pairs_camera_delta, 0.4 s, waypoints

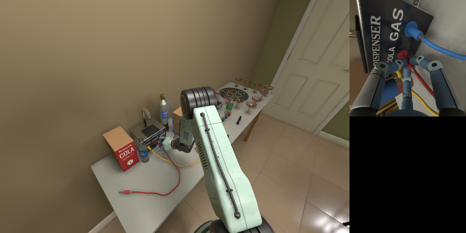R -105 191 913, -68 16 71, 28 96 4, 10, tips 0 -10 146, 14 5 145, -13 5 146. Base. Head -38 38. Camera 771, 0 -79 -62

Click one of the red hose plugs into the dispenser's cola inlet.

position x=-7 y=-3 z=+6 grip=-10 thumb thumb_x=+0 thumb_y=+6 thumb_z=-2 index index_x=-15 index_y=-6 index_z=-8 middle middle_x=+14 middle_y=-6 middle_z=-7 | base forward=+0 left=+0 turn_left=+0.0
